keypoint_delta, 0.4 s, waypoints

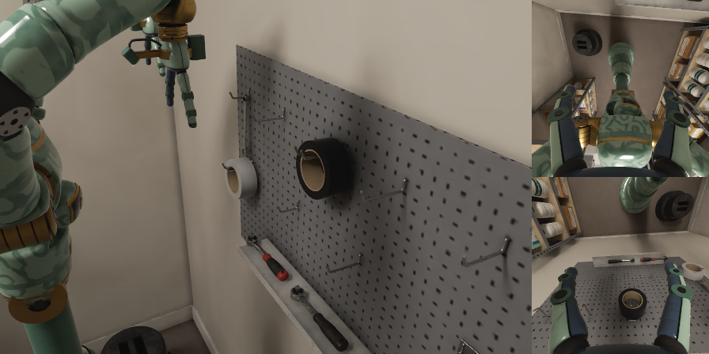R -120 203 579, 0 100 0, -48 0 88, 83, tips 0 -49 96, 0 49 97. L -215 204 841, 0 100 0, 48 0 -88, 83, tips 0 50 96, 0 -49 97. Camera 1896, 0 47 88, 100 0 0

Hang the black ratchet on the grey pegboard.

R500506500 L501506500
